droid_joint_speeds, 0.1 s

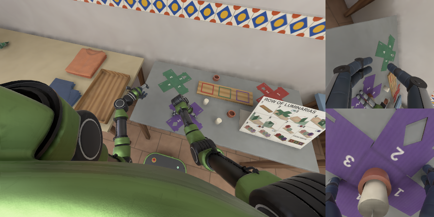R joints -31 18 63 -36 -97 -65, 505 -44 2, 0 0 -100, -12 99 0, 126, tips 0 -94 133, 12 93 134, -12 93 134. L joints 25 -13 105 88 -46 88, 552 274 173, 73 -22 -65, 58 -30 76, 33, tips 0 26 146, 12 -24 146, -12 -24 146. Torso joints 723. Base. Camera 93 19 908, 43 12 -90, 27 -96 0

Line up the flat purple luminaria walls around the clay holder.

[-0.07, -0.32, 0.43, -0.13, 0.33, -0.58, 0.00, 0.000, 0.010, 0.020, 0.000, -0.009, 0.009, 0.000, -0.018, 0.010, 0.00, 0.00, -0.01, 0.00, 0.00, 0.00, 0.74, 0.000, 0.000, 0.000, 0.000, 0.000, 0.000, 0.000, 0.000, 0.000, 0.000, 0.000, 0.000, 0.00]
